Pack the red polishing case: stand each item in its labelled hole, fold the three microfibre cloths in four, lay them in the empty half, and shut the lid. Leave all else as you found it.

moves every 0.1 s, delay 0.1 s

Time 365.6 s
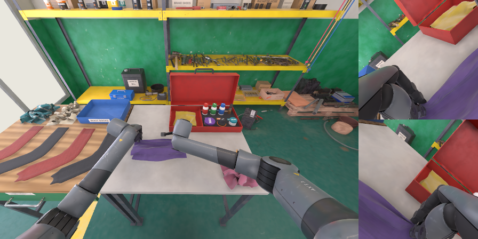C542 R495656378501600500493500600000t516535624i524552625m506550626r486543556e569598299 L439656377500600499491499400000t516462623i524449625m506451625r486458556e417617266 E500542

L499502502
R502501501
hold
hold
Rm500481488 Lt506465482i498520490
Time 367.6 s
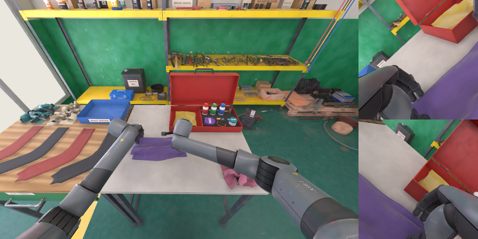C542 R496656380501600500494500600034t517522624i526572625m506572624r487541567e569598299 L439656378500600500492500400034t517478624i526428625m506428625r487460566e417617267 E500542

R499499501501501500500 L500499501
R499499501
R500499501500500500500 L500500501
L500500501
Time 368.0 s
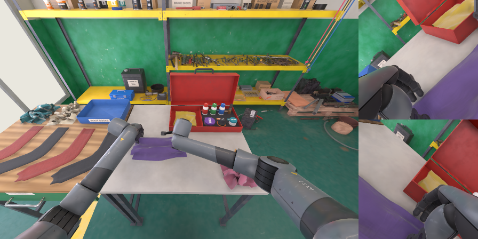C542 R495656380501600501494500600034t517522624i526572625m506572624r487541567e568598299 L439656379500600500492500400034t517478624i526428625m506428625r487460566e417617267 E500542

hold
hold
R500497500500499500500 L500497499500501500500
R500493499500497500500 L500493499500503499500
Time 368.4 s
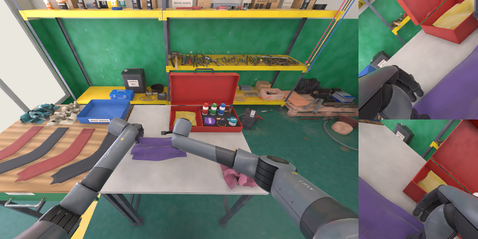C542 R495655380500600500493500600034t517522624i526572625m506572624r487541567e569597299 L439655379500600500491500400034t517478624i526428625m506428625r487460566e417617267 E500542

R500486498500494500500 L500487498500505499500
R500482497500492500500 L501482497500507500500
R500480496500490501500 L501480496500509500500
R500481495500489501500 L500481495500511500500
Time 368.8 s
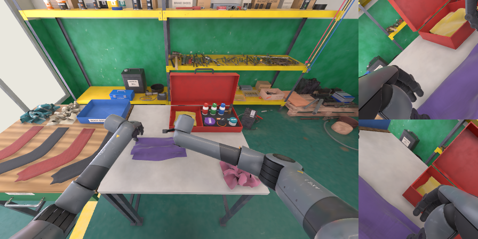C542 R495648379500600501482499598034t517522624i526572625m506572625r487541567e573595300 L439648378500600500481500402034t517478624i526428625m506428625r487460566e414615268 E500542

R501487494499489500500e514490502 L500487494500511500500
R502494494499488500500 L500494493500511500500
R503498493500488500500 L499498492499511500500
R503500492500489500500 L499499491499511500500
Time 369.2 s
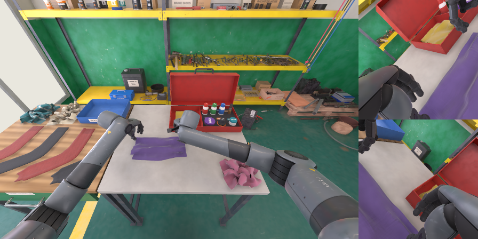C542 R496644376500600500464500593034t517522624i526572625m506572624r487541567e579592300 L439644375500600500465500406034t517478624i526428625m506428625r487460566e410613267 E500542

R503500492500489500500 L499499491500511499500
R503500492500488500500 L499500491500511499500
R502500492500488500500 L499500491500511500500
R503500493500488500500 L499500491500511500500
